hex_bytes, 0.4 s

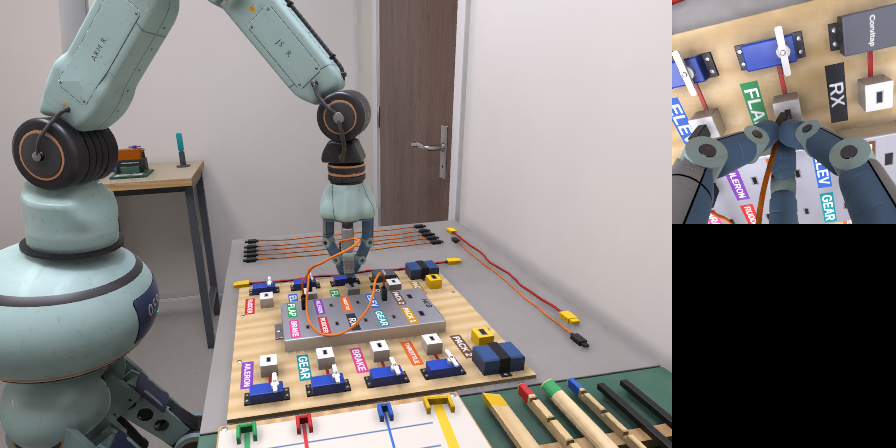R 12 305 691, 0 100 0, 84 0 -54, 2, tips 0 -12 149, 7 0 148, -7 3 146. Base. Camera 367, -1 31 95, 100 4 0

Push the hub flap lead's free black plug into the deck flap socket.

8407E38097FF80165DFFF8008637B089C8DB83E800800800800800800
